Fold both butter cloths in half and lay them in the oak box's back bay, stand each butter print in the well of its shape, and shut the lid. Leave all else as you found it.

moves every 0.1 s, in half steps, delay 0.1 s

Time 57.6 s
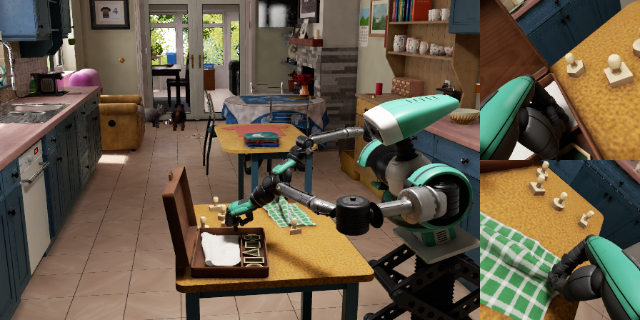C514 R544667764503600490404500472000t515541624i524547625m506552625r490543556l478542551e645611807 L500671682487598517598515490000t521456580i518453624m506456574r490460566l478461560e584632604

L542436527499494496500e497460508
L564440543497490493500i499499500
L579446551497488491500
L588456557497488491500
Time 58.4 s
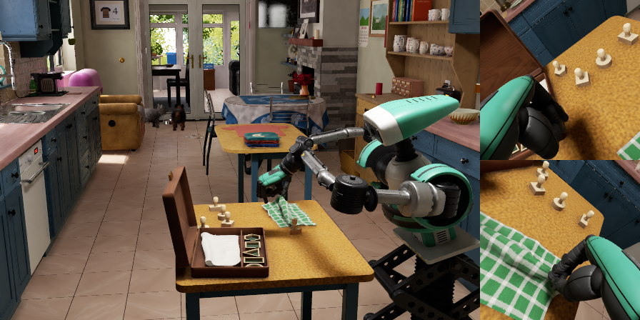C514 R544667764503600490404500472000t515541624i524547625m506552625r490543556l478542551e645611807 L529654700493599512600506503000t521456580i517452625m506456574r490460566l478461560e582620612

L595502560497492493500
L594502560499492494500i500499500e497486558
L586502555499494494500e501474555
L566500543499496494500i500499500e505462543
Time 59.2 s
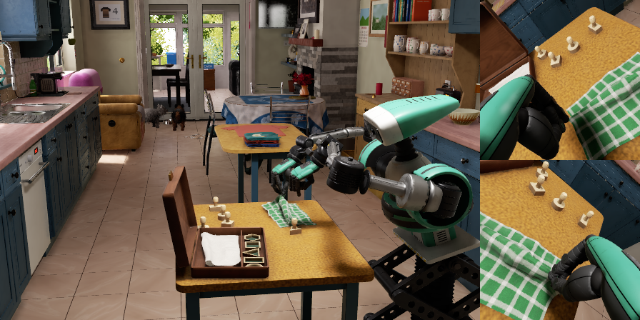C514 R544667764503600490404500472000t515541624i524547625m506552625r490543556l478542551e645611807 L557654718498599510599501511000t521456580i518453624m506456574r490460566l478461560e582610629

hold
hold
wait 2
L498498498
hold
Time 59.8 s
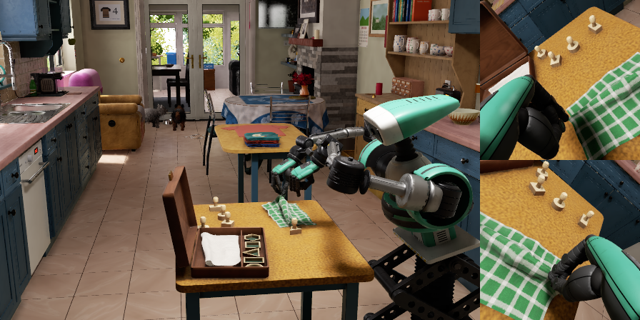C514 R544667764503600490404500472000t515541624i524547625m506552625r490543556l478542551e645611807 L557654718498599510599500511000t521456580i518452625m506456574r490460566l478461560e582611629

hold
hold
Lt500500502i499497501m500500501
Lt499502518i499483504m500499512
Lt497519538i501462504m499486534
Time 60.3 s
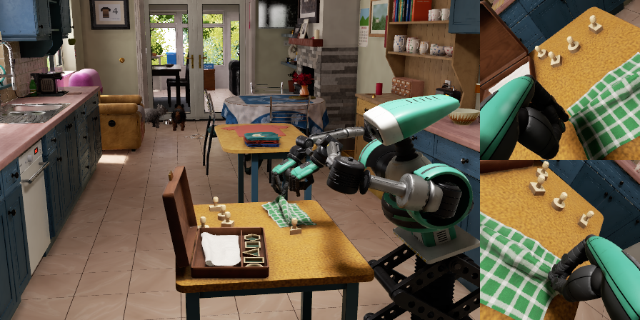C514 R544667764503600490404500472000t515541624i524547625m506552625r490543556l478542551e645611807 L557654717498599510599500511000t521456581i517452625m506456574r490460566l478461560e582611629

Lt495542540i503455500m499463546l501500500
Lt496552524i505465497m501443536
Lt498537506i506476495m501452516
Lt499518498m501473502
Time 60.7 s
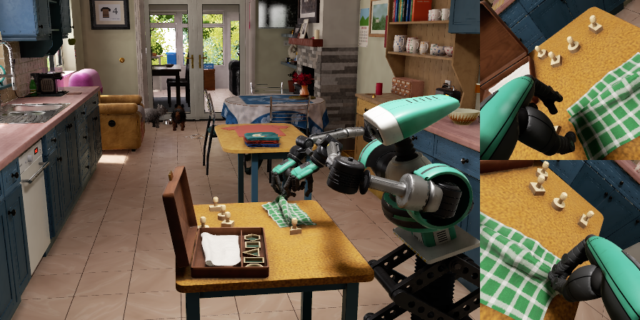C514 R544667764503600490404500472000t515541624i524547625m506552625r490543556l478542551e645611807 L557654717498599510599500511077t516501626i520406627m506411626r490460566l478461560e582611629

Lt499507498m500490499
hold
hold
hold
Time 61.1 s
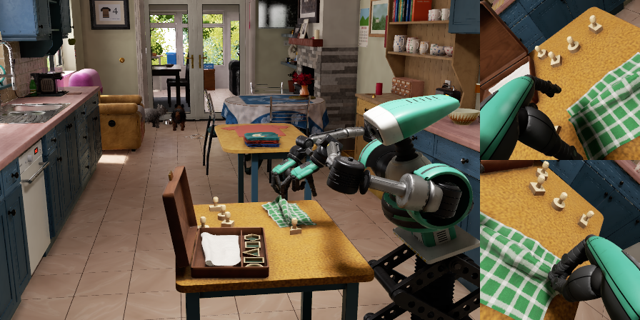C514 R544667764503600490404500472000t515541624i524547625m506552625r490543556l478542551e645611807 L557654717498599510599500511096t515513623i524396625m506394625r490460566l478461560e582611629

L500500500t500497501i500502500m500503500
L498508500501500494500t500492501i500508500m500509500
L492518501500500488500t500489501i500510500m500512500
L486530500502500478500t500488500i500508499m500512500
L480538499503500472500t500497500i500498499m500501500
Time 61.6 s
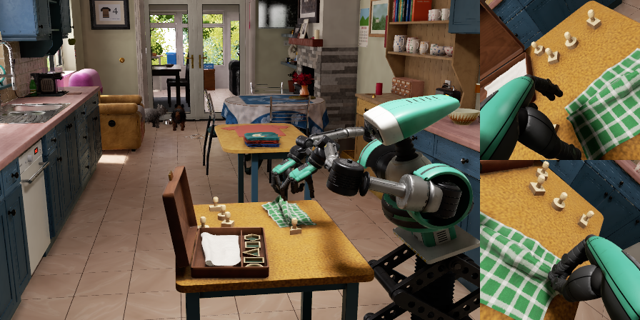C514 R544667764503600490404500472000t515541624i524547625m506552625r490543556l478542551e645611807 L556657718507599511599492511079t515501624i523407626m506406625r490460566l478461560e582614629

L478544498503500468500t500491501i500502500m500505500r500500498l501500498
L480548499503502468500t500496500i500501500m500501500r500499500l501500500
L484552499504502474500t501491500i500505500m500505500r500500499l500500499
L488552498503500482500t500501500i500502500m500501500r500500501l500500501
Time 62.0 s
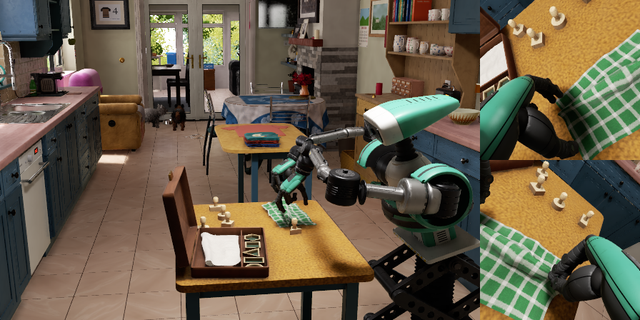C514 R544667764503600491404500472000t515541624i524547625m506552625r490543556l478542551e645611807 L552667717529595513595470509070t515494624i523409625m506409625r490460565l479461559e580622629

L496544499t500503500
L500534500500500498500
L502520500500500500500
L502510498
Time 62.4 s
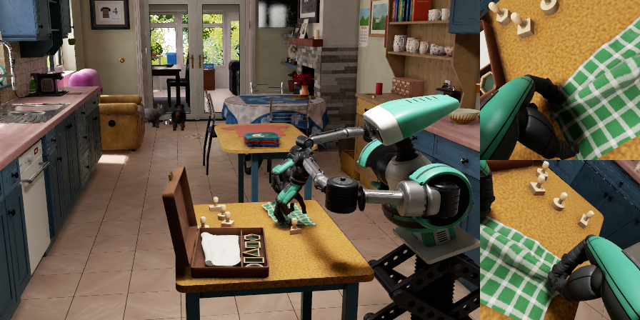C514 R544667764503600490404500472000t515541624i524547625m506552625r490543556l478542551e645611807 L552675717533593513593466509071t515496625i523410625m506410625r490460566l479461560e580627630

hold
L502502500
hold
hold
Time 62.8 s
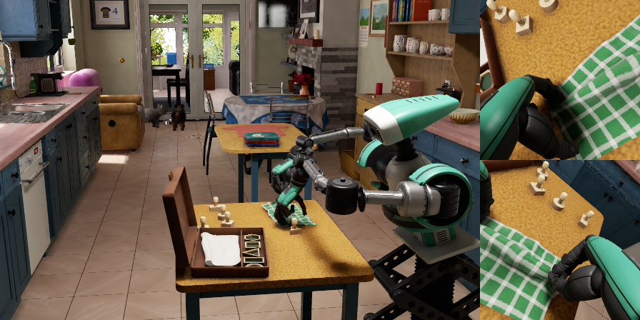C514 R544667764503600490404500472000t515541624i524547625m506552625r490543556l478542551e645611807 L552676717533594513594466509072t515497625i523410625m506410625r490460566l479461560e580627629

hold
L500502500
L500504500
L500506500
L500504498
L500502498
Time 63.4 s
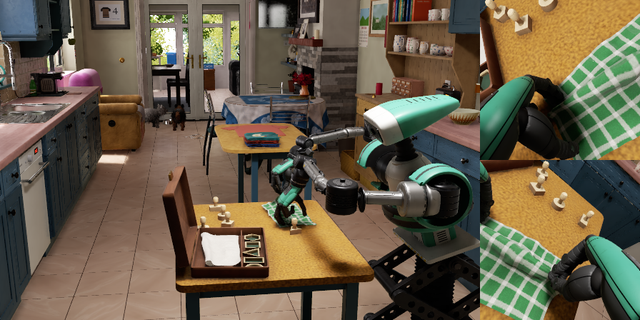C514 R544667764503600490404500472000t515541624i524547625m506552625r490543556l478542551e645611807 L552677717533594513594466509071t515497625i523410625m506410625r490460566l479461560e580628629

L500502500
L500502500m501499500
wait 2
L490502500m500498501
L476502500
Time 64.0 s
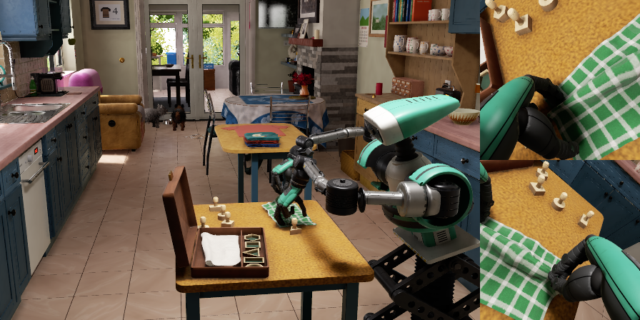C514 R544667764503600490404500472000t515541624i524547625m506552625r490543556l478542551e645611807 L552677717532594513594466509071t515497625i523410625m507411625r490460566l479461560e580628630

L464502500m500497501
L458502499m500496501
L455502501m500495501
L455502501500500498500
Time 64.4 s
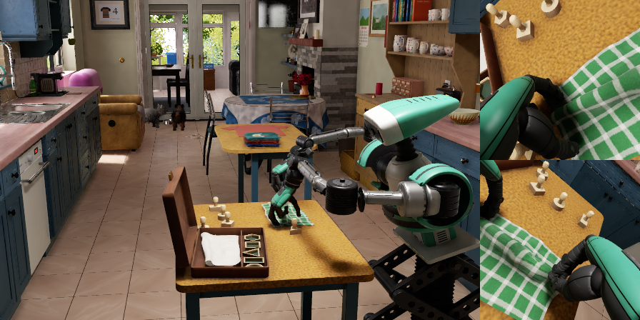C514 R544667764503600491404500472000t515541624i524547625m506552625r490543556l478542551e645611807 L544677717533594513594466509070t515497625i523410625m507412625r490460566l479461560e580628632

L455502501m500494501
L455504501m500494500
L454504498
L456504499m499493500
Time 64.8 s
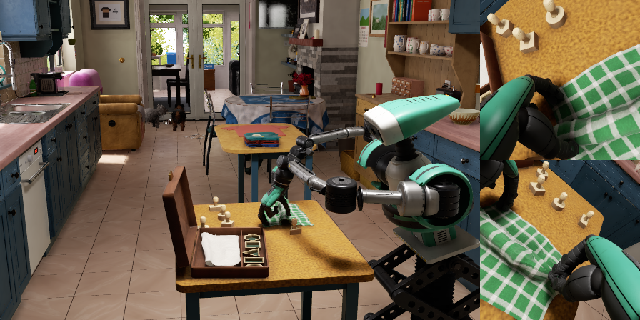C514 R544667764503600491404500472000t515541624i524547625m506552625r490543556l478542551e645611807 L536677718533593513593465509071t515497625i523410625m507412625r490460566l479461560e581628636

L460504499
L469504501
L482504501
Lm500494501
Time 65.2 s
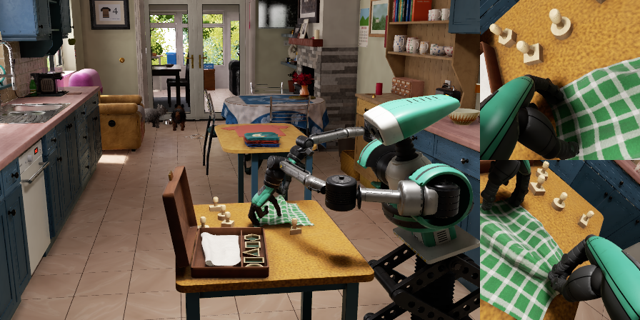C514 R544667764503600491404500472000t515541624i524547625m506552625r490543556l478542551e645611807 L527677718533593513593466509071t515497625i523410625m506410625r490460566l479461560e581628641

hold
Lm500493501
Lt500498500i500503500m500500501
L500492500t500492500i500508500m500508500
L502478500500500500500t500489500i500512500m500512500e500484498
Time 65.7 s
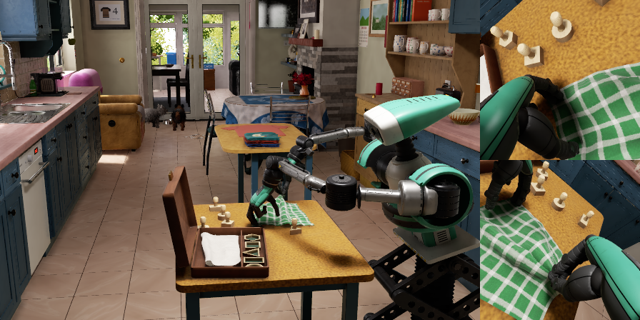C514 R544667764503600490404500472000t515541624i524547625m506552625r490543556l478542551e645611807 L527676718533594513594466509071t515496625i523411625m506410625r490460566l479461560e581628641

L516462501499502508500t500494500i500501500m500507500e497474483
L529456499499504516500t500496500i500502500m500501500l500500499e496472465
L543468499498508524500t500500499i500502500m500502500l501500500
L549486498497510528500t500497500i500505500m500503500
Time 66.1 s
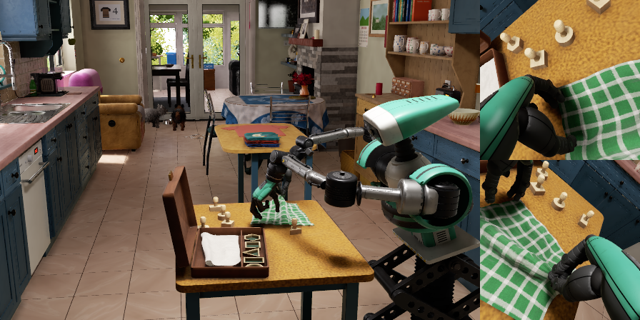C514 R544667764503599490404500472000t515541624i524547625m506552625r490543556l478542551e645611807 L530669718525596512596474508054t515487625i523418625m506419626r490460566l478461559e581623635

L553500499497510530500t500498500i500501500m500502500
L549502500499508528500t500491500i500503500m500504499r500500499l500500499
L540502501500506522500t500499500i500501500m500501500r500499500l499500500
L528502501500506514500t500495499i500504499m500504499r500500499l500500499
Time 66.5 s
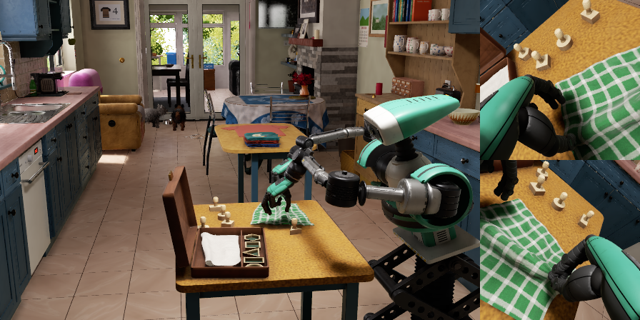C514 R544667764503599490404500472000t515541624i524547625m506552625r490543556l478542551e645611807 L540669717505599510600495501044t515482624i523422625m506423625r490460566l479461559e580621628

L514500500t500502500i500501500m500499500r500500501l500500501
hold
L500500500500500500500i500499500
Li500499500
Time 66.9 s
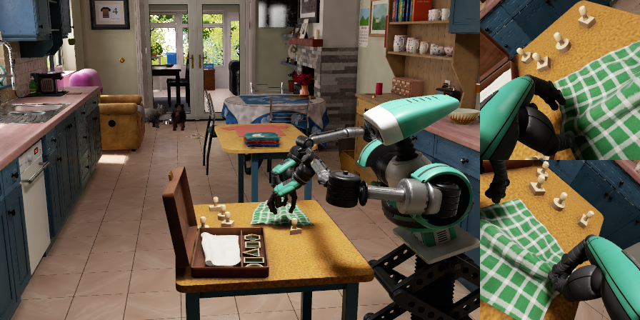C514 R544667764503600490404500472000t515541624i524547625m506552625r490543556l478542551e645611807 L543669717501600510600499499044t515483624i523423625m506423625r490460566l478461560e580621627

Lt500501500
L500500500
L498510502
L497522504
L497536504
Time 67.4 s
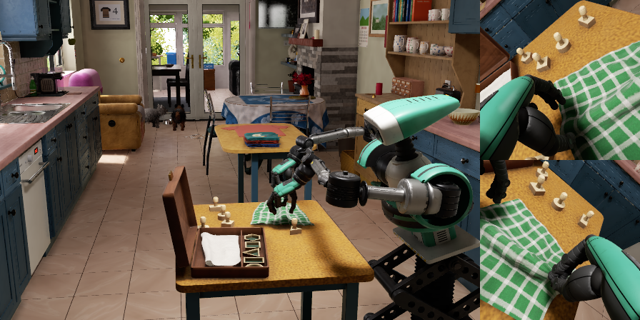C514 R544667764503600490404500472000t515541624i524547625m506552625r490543556l478542551e645611807 L542671718501600510600499499046t515484624i523423625m506423625r490460566l478461560e580622627

L497544504
L499540504
L500532502
L500520502500500502500
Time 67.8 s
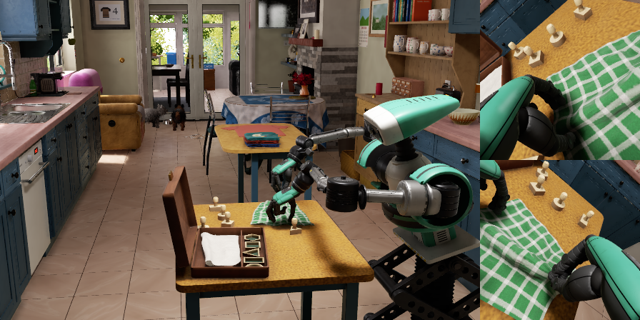C514 R544667764503600490404500472000t515541624i524547625m506552625r490543556l478542551e645611807 L542678718501600510600499499046t515484624i523423625m506423625r490460566l478461560e580626628

L500510500
L502508500m501499501
hold
hold
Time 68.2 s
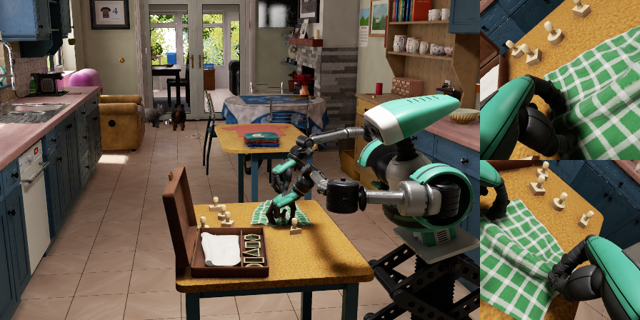C514 R544667764503600491404500472000t515541624i524547625m506552625r490543556l478542551e645611807 L542680718500600510600500499045t515484624i523423625m507424624r490460566l478461560e580627628

Lt500495500i500505500m500504501
hold
Li500505500m500504501
Lt500496500i500505500m500504500
L502506498t500496500i500505500m500504500
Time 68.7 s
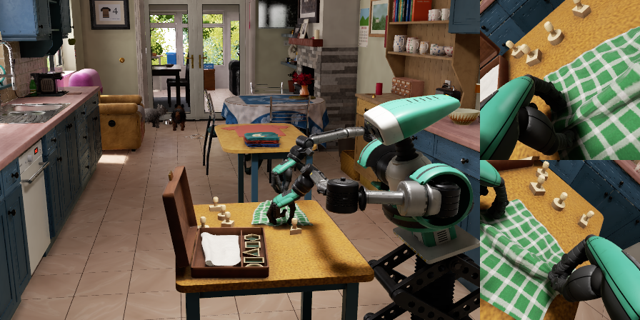C514 R544667764503600490404500472000t515541624i524547625m506552625r490543556l478542551e645611807 L542680719499600510600501499037t515480624i523428625m507428625r490460566l478461560e580627628

Li500505500m500504501
Lt500496500i500505500m500504501
Lt500496500i500505500m500504501
L500508500t500496500i500505500m500504500
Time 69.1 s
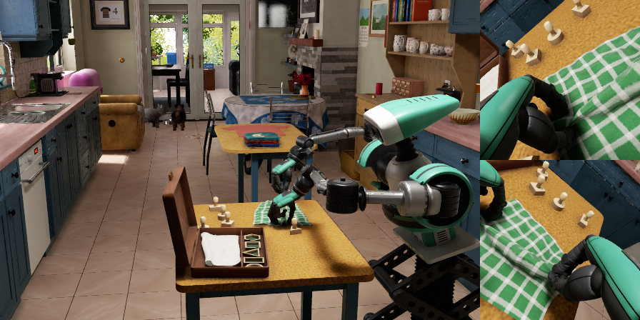C514 R544667764503600490404500472000t515541624i524547625m506552625r490543556l478542551e645611807 L542680719500600510600500499028t515477624i523435625m507433625r490460566l478461560e580627628

Lt500496500i500505500m500504500
Lt500495500i500505500m500504501
L500506498t500495500i500505500m500504501
Lt500495500i500505500m500504501
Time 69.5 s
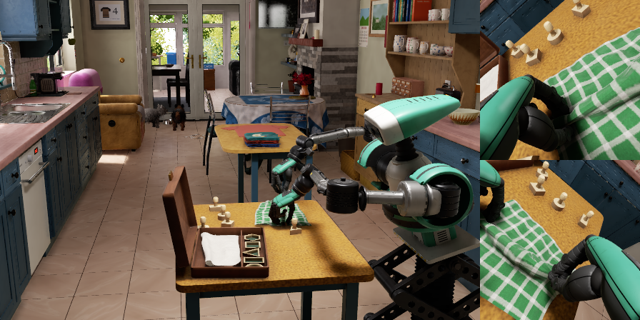C514 R544667764503600491404500472000t515541624i524547625m506552625r490543556l478542551e645611807 L542680719500600510600500499018t515473624i524441626m507439625r490460566l478461560e580627628

Lt500495500i500505500m500504501
Lt500495500i500506500m500504501
Lt500495500i500506500m500504501
L500508500t500494500i500507499m500505500
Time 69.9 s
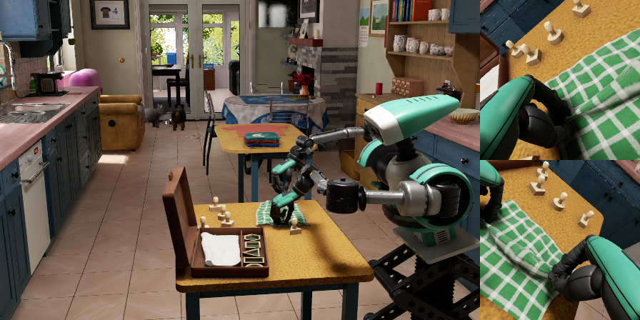C514 R544667764503600490404500472000t515541624i524547625m506552625r490543556l478542551e645611807 L542680718500600510600500499009t515469625i524446627m507445625r490460566l478461560e580627628

Lt500497499i499508498m500505500
L502508498m500505500
L502508498t500494499i499504499m500501500
Lt501489498i498504499m499502499r500500499l500500499
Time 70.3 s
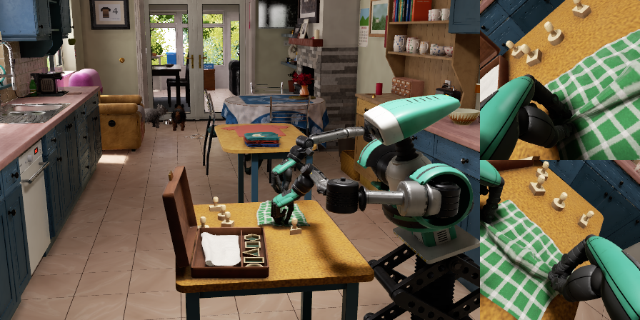C514 R544667764503600490404500472000t515541624i524547625m506552625r490543556l478542551e645611807 L542680718500600510600500499004t515469625i524451625m507449625r490460566l478461560e580627628

Lt502484496i498506498m499503498r500500497l501500497
Lt502481494i497508497m499506496
Lr500500497l501499497
Lr500500497l501500497
Lr500500497l501500498
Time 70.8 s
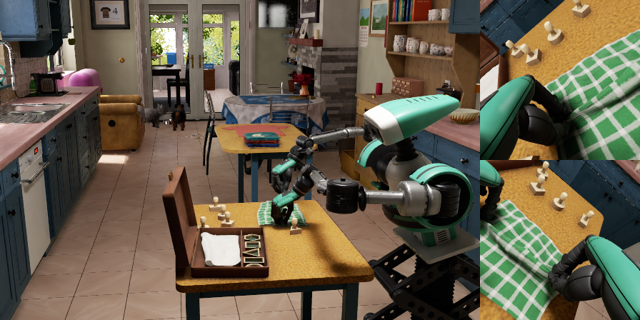C514 R544667764503600490404500472000t515541624i524547625m506552625r490543556l478542551e645611807 L542680719500600510600500499000t514465625i523452625m506449624r490460563l479460557e580627628

Lr500500497l500500498
Lr500500497l500500498
Ll500500498
L500498498r500499497l500499498
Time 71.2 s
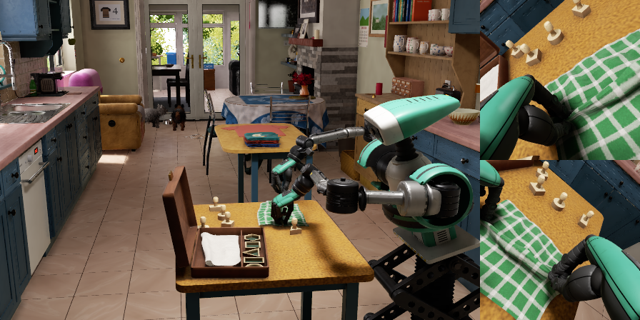C514 R544667764503600490404500472000t515541624i524547625m506552625r490543556l478542551e645611807 L542680719500600510600500499000t514465625i523452625m506448624r490460559l479461554e580627628

L500482498
L500464500l500499499
L500448500r499499499l500499499
L500446500
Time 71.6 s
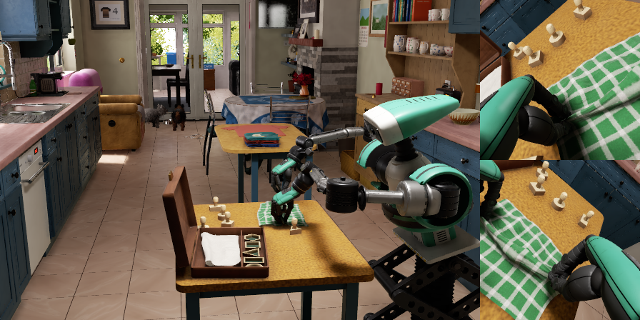C514 R544667764503600490404500472000t515541624i524547625m506552625r490543556l478542551e645611807 L542675718500600510600500499000t514465624i523452625m506449624r490459557l478459552e580624628

L500454500r500498499l500499499
L500468500
hold
hold
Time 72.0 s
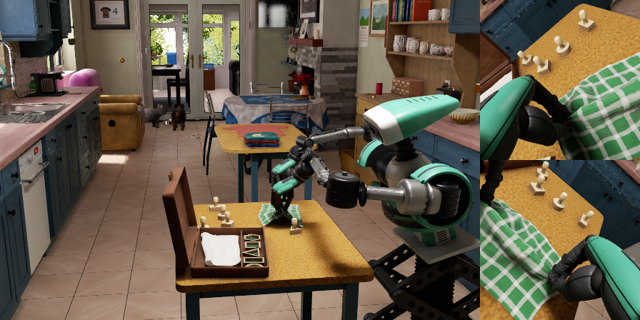C514 R544667764503600490404500472000t515541624i524547625m506552625r490543556l478542551e645611807 L542667718500600510600500499000t514465624i523452625m506449624r490457556l478458551e580622628

hold
hold
hold
L502500500
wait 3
Re500510502 L500500500
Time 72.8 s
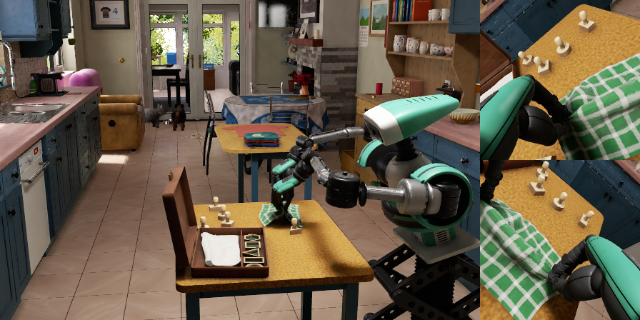C514 R544667764503600490404500472000t515541624i524547625m506552625r490543556l478542551e645611807 L542667718500600510600500499000t514465624i523452625m506449624r490457556l478458551e580622628

Re497522504
Re499532506 Le500494500
Re499532506
Re499530506
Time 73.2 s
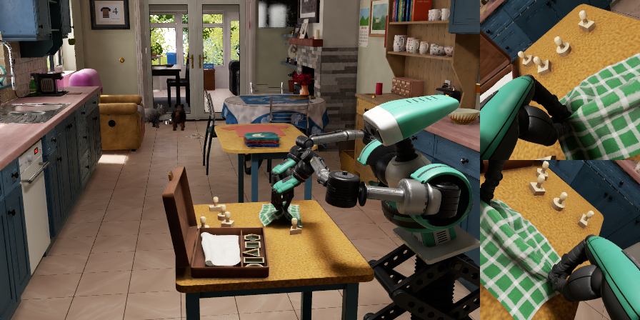C514 R544667764503600490404500472000t515541624i524547625m506552625r490543556l478542551e645616808 L542667719500600510600500499000t514465624i523452625m506449624r490457556l478458551e580621628

hold
hold
hold
R500484500500504500500 L500484498
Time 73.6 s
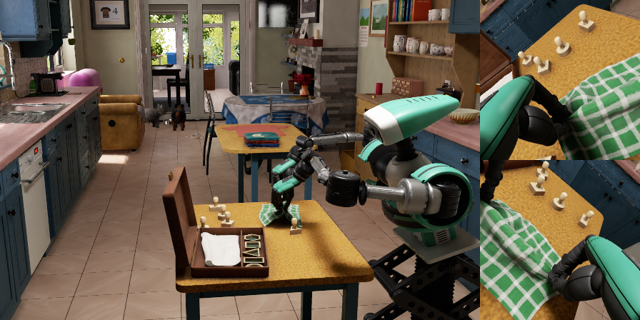C514 R544667764503600491404500472000t515541624i524547625m506552625r490543556l478542551e644618809 L542667718500600510600500499000t514465624i523452625m506449624r490457556l478458551e580621628

R502464500500508500500 L502464498
R502434502500516500500e498506502 L503434496e505460497
R500412502498522500500 L503412496500502500500e515422496
R499398504498524500500 L503396494e519418497
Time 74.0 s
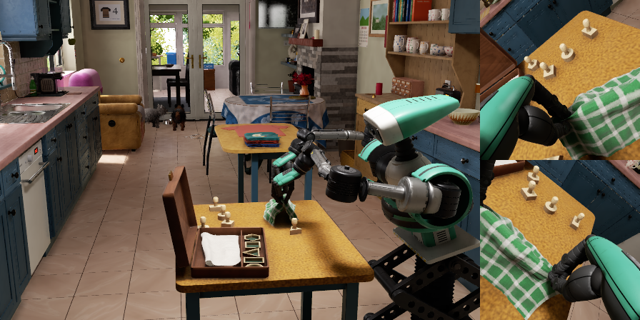C514 R544655764502599490402500483000t515541624i524547625m506552625r490543556l478542551e644619809 L542655718500600510600500499000t514465624i523452625m506449624r490457556l478458551e582612628

R498400498500524498500 L504396490502502498500
R495412471500522498500 L500412465m500506498
R489434441500518498500 L493434434
R486466413 L489466409
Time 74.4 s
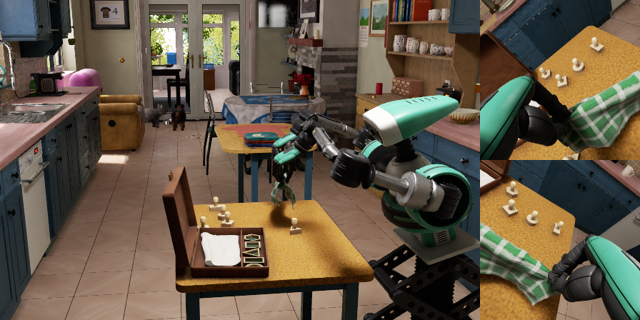C514 R543638761501599489400500497000t515541624i524547625m506552625r490543556l478542551e637621809 L542638713500599511600500498000t514465624i524452625m506449624r490457556l478458551e584604625

R485490396 L487492394e514506405
R483502392 L488504389
R484504390500498500500e387524461 L488504387
R486506390 L488504389498498500500
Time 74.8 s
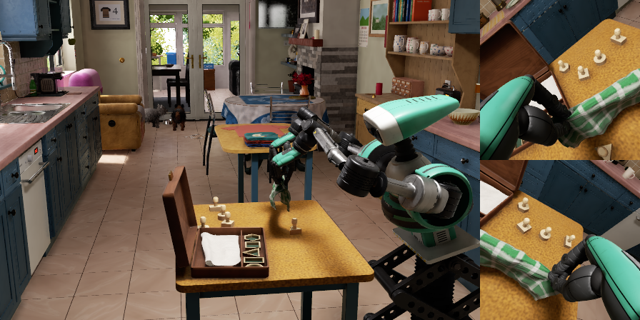C514 R540635740501599490400501500000t515541624i524547625m506552625r490543556l478542551e614626806 L539636691500599511600500498000t514465624i524451625m506450625r490457556l478458551e587605607

R486504390 L488504389
R484506390500498500500 L488506389
R484504390 L486504388e548518421
R484504390e418498420 L486502388500498500500
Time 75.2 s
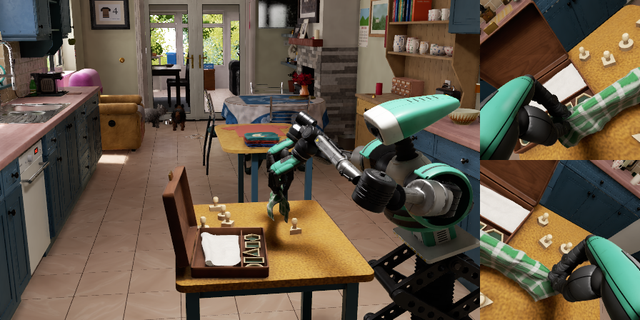C514 R536636713501599489400501498000t515541624i524547625m506552625r490543556l478542551e586631789 L536637665500599510600500499000t514465624i524451625m506450625r490457556l478458551e597611584

R483504392502498500500e428492417 L488502389
R483504392e437490413 L490502389
R485506392500498500500e446490408 L488504389498498500500
R485506394e456490412 L488504391
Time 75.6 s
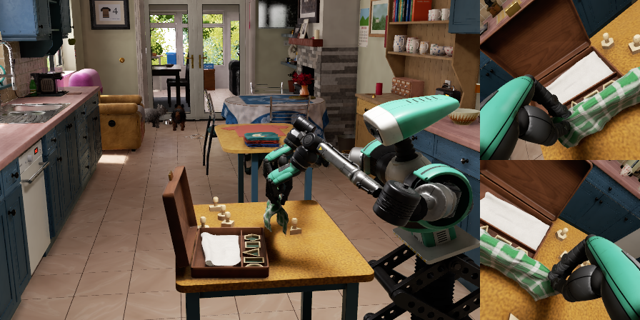C514 R533637693501600490400501497000t515541624i524547625m506552625r490543556l478542551e574629775 L534638645500599511600500500000t514465624i524451625m506450625r490457556l478458551e605614574

R484506402e465488415 L488502399
R486504425 L491502421
R492502452 L494502448
R495502479 L498500477
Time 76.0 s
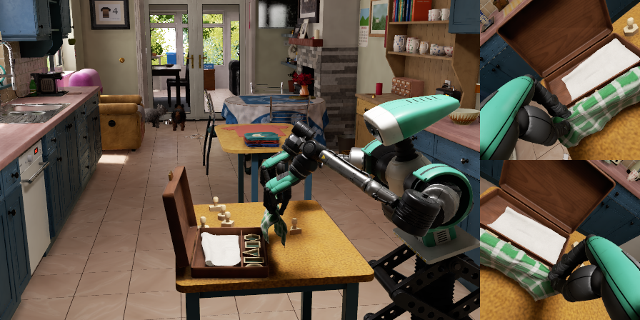C514 R531638673501600490400501497000t515541624i524547625m506552625r490543556l478542551e566627755 L531639625500599510600500501000t514465624i524451625m506450625r490457556l478458551e616618565

L499498494
hold
hold
hold
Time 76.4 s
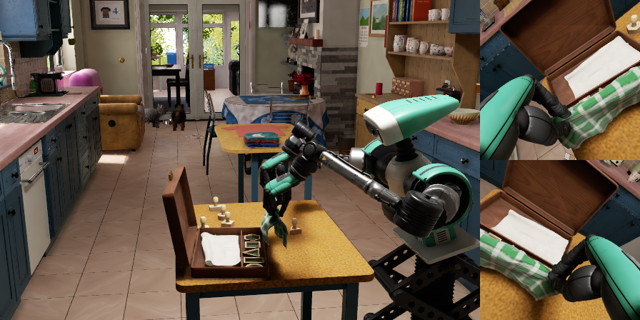C514 R531638672501599490400500497000t515541624i524547625m506552625r490543556l478542551e566627754 L531639624500599510600500501000t514465624i524451625m506450625r490457556l478458551e617618565

hold
hold
hold
hold
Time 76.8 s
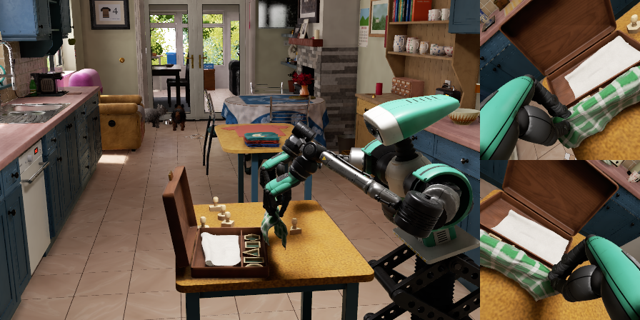C514 R531638672500599490400500497000t515541624i524547625m506552625r490543556l478542551e566627754 L531639624500600510600500501000t514465624i524451625m506450625r490457556l478458551e617618565

hold
hold
hold
R491514507 L491510503
R482530509500498500500 L485526506
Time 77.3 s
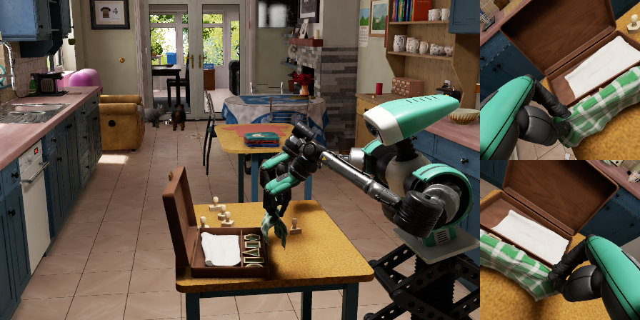C514 R530638671500599490400500497000t515541624i524547625m506552625r490543556l478542551e566627755 L531639624500600510600500501000t514465624i524451625m506450625r490457556l478458551e616618565

R472552512 L474548508
R462568512502498500500 L466562509
R451568512 L454564509500502502500
R441558511502498502500 L444552507501502504500
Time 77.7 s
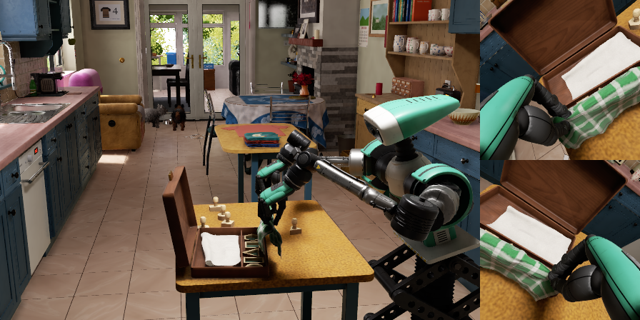C514 R524649673500599490400500496000t515541624i524547625m506552625r490543556l478542551e567633757 L525649625500600510600500500000t514465624i524451625m506450625r490457556l478458551e613622566

R432536509499498504500e501508504 L433532503501500506500
R422516505499500506500e499498494 L425514502501500506500e461502530
R420506505501500508500e496496487 L423504501499500508500e458498534
R422506505501500508500e497498483 L423502500499500508500e460500536
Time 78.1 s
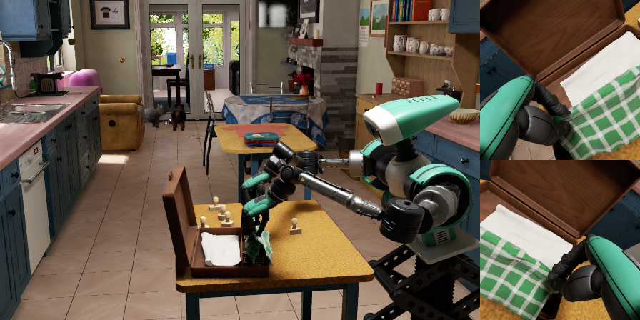C514 R510655673498599490400497495000t515541624i524547625m506552625r490543556l478542551e566634755 L511655625497599510600503500000t514465624i524451625m506450625r490457556l478458551e605624572

R424510506500500510500e497500483 L425508500500500510500e464506535
R424510506498500512500e496500485 L427508500500500512500
R430518505498500512500 L433516499500500512500
R432522505500500512500 L437520500500500512500
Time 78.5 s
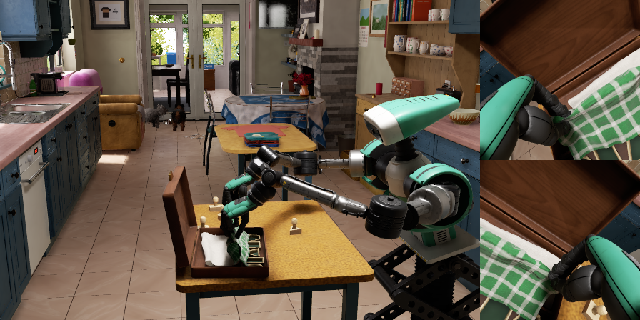C514 R495657672492599489401491495000t515541624i524547625m506552625r490543556l478542551e565635751 L496657625491599510600509499000t514465624i524451625m506449625r490457556l478458551e598625580

R438526506500500512500 L441524500500500512500
R444532507500500514500 L447530501500498512500
R454538507500500512500 L455536501500498512500
R464544508500502510500 L465540500500500512500
